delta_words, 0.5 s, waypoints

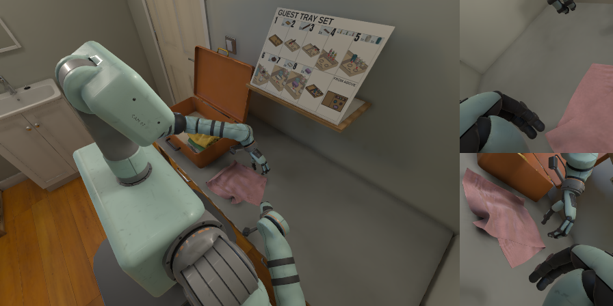R 78 750 378, 1 99 10, 8 -10 99, 40, tips 13 13 104, 18 66 105, 4 66 105. L 83 777 628, 2 100 -1, -78 2 63, 33, tips 13 -17 104, 18 -62 105, 4 -64 105. Base. Camera 836, -5 72 69, 100 7 0

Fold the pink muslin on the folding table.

R right 0 open 1t500500500i500500500m500500500 L right 10 down 34 near 5 cw 1 close 4t500500500i500502500m500503501 B500500500
